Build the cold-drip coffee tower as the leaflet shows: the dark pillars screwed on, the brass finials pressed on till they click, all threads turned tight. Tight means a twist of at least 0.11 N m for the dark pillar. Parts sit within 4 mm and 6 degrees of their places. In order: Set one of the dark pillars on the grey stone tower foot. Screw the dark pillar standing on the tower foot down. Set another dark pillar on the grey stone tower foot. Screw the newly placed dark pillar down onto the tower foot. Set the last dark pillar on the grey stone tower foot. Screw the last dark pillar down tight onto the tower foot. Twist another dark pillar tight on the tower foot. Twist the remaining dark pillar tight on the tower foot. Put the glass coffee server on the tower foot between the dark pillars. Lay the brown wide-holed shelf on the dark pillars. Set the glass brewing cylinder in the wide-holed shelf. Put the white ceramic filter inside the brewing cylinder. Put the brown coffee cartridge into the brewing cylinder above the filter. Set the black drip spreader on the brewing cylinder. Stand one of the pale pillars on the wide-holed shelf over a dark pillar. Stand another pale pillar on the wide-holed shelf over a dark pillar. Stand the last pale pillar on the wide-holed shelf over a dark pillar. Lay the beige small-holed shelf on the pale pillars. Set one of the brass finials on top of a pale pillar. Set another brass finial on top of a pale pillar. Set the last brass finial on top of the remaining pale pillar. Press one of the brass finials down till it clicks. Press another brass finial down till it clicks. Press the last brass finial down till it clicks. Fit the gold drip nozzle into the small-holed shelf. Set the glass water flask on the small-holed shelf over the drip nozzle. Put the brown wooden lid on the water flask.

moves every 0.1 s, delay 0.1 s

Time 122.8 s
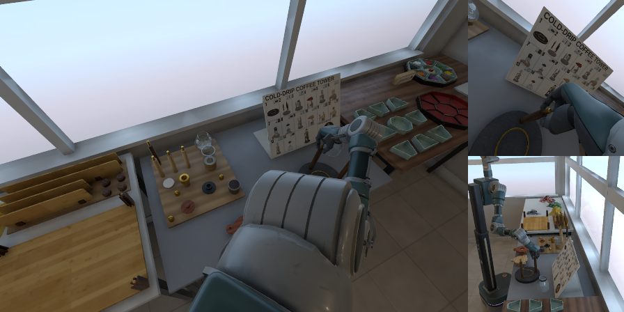C553 R588657382501600499476501597005t511533625i520560626m507545570r490541562l478541555e563622285 E439553

Ri500485495
Rt502498499i500502500
Rt501495500i500505500
Rt500495500
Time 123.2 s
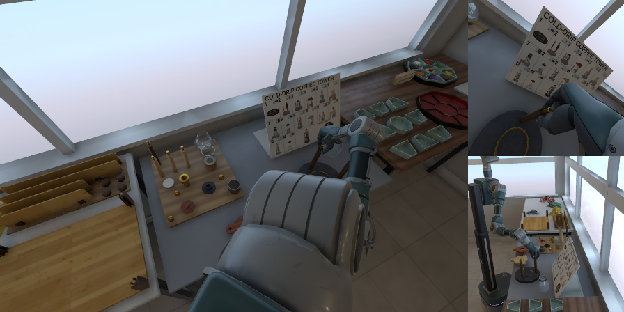C553 R588657381501600499476501597008t516531625i515562626m507545570r490541562l478541555e563622285 E439553

Rt494497500i504502500
Rt489501500i510498500
Rt486506500i513495500
Rt490508500i510493500
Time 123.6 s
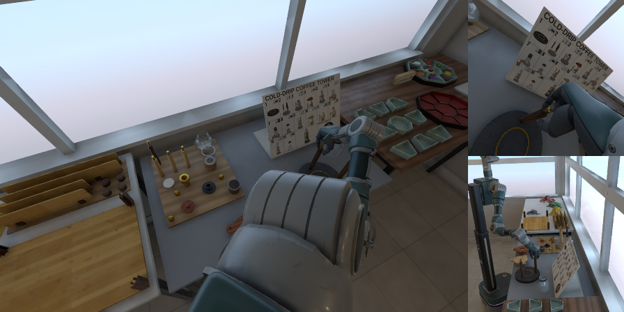C553 R588657381501600499476502597013t511527625i520565626m507545570r490541562l478541555e563622285 E439553

Rt498510499i503491498
Rt507513499i496487497
Rt511514498i492485495
Rt512508499i493488496
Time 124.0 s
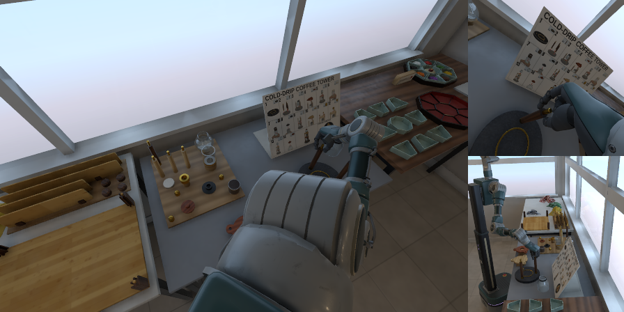C553 R588657382501600499476501597000t504537624i529556625m507545570r490541562l478541555e563622285 E439553

R499500499t512508498
Ri495489495
Rt512511497i495488495
Rt512512496i495488494
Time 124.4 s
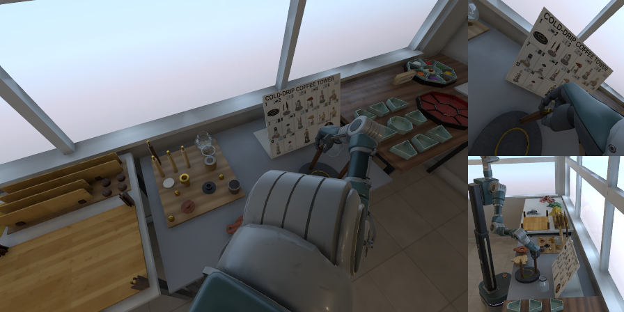C553 R588657382501600499476501597001t506535625i525557626m507545570r490541562l478541555e563622285 E439553

Rt512513495i495487494
Rt511514495
Rt510515494i497485494
hold
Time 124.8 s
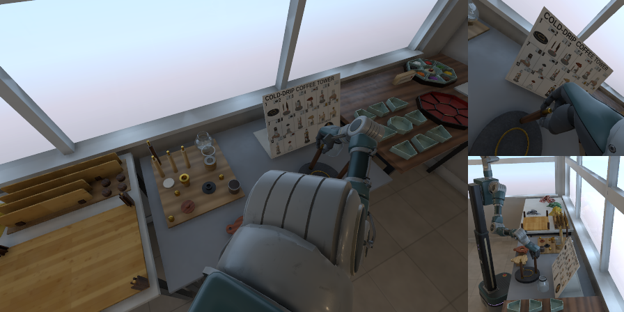C553 R588658382501600499476501597005t512532625i519560626m507545570r490541562l478541555e563622285 E439553

Rt503499500i498501500
Rt502496500i499504500
Rt501495500i499505500
Rt497497500i502503500
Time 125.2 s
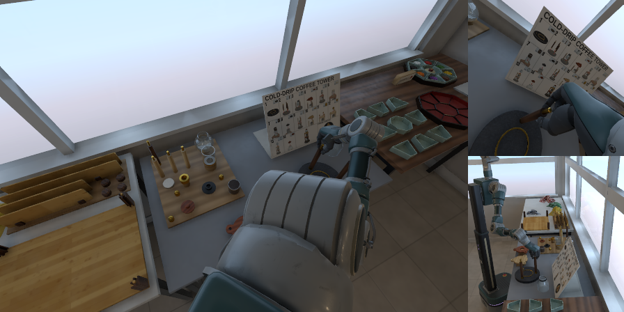C553 R588658381501600499476501597009t516530625i516563626m507545570r490541562l478541555e563622285 E439553

Rt491500500i508500500
Rt486504500i512496500
Rt487507500i512493500
Rt494508499i505492499
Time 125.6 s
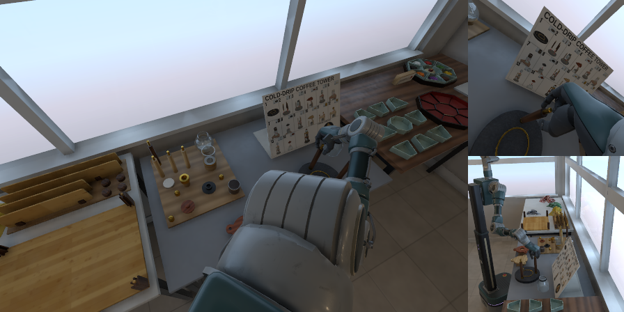C553 R588658381501600499476502597011t508528625i523564626m507545570r490541562l478541555e563622285 E439553

Rt504512499i498489498
Rt511514498i493486496
Rt513509499
Rt512508499i494489496
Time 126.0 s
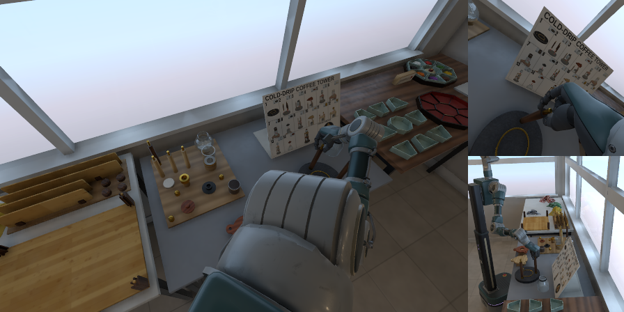C553 R588658381501600499476501597000t504538624i527557626m507545570r490541562l478541555e563622285 E439553

Rt512508498
Rt512510497i495488494
Rt512511496i495487494
Ri495487494
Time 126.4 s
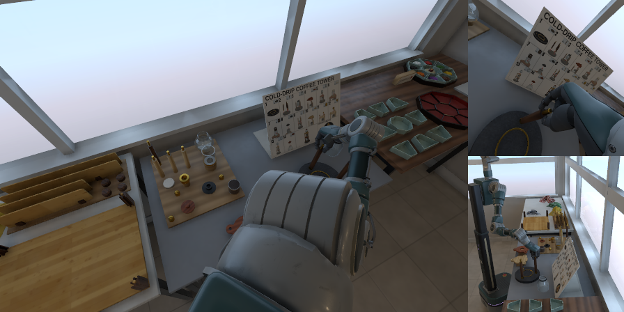C553 R588657382501600499476501597001t506536625i525558626m507545570r490541562l478541555e563622285 E439553

Rt513513495i495486494
Ri496486494
hold
Rt508513496i500485495
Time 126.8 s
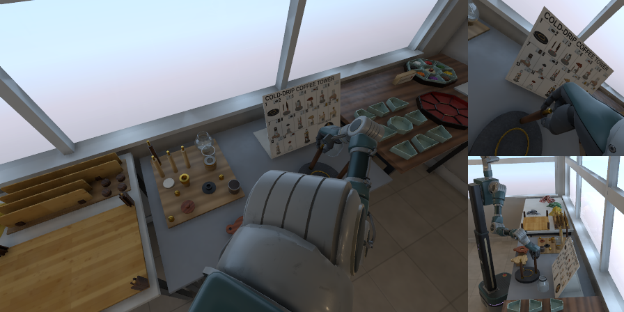C553 R588658381501600499476501597003t508534624i518560626m507545570r490541562l478541555e563622284 E439553

Rt507507498i501491497
Rt506497500i500501499
Rt506492501i499506500
hold
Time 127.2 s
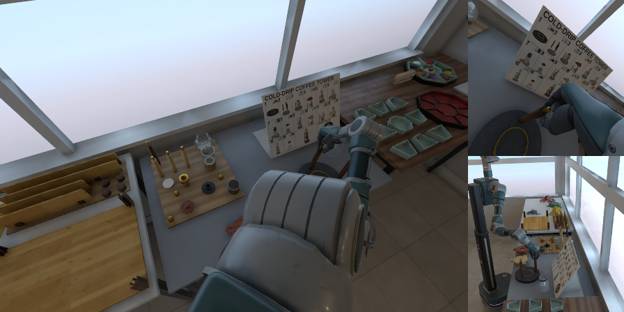C553 R588658381502600499476501597004t511534624i515561625m507545570r490541562l478541555e563622284 E439553

Rt502495500
Ri500501500
Rt499499500
Rt500501500
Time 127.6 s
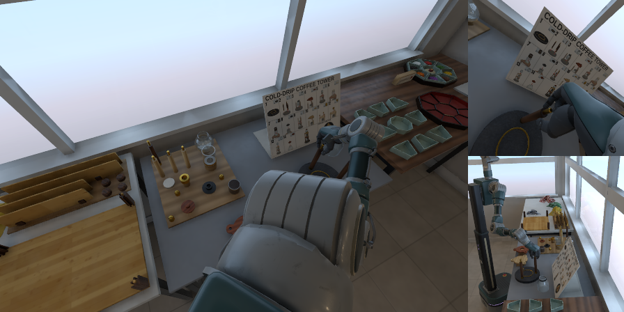C553 R588658381501600499476502597013t516527624i515566625m507545570r490541562l478541555e563622285 E439553

Rt499501500m500499503r500500502l500499501
Rm499499504l501498503
Rt499499500i500501500m499499504r500500502l500499502
Rt500494500i500507500m499500502r500500502l500500502
Rt500491500i500509500m500500501l500500502
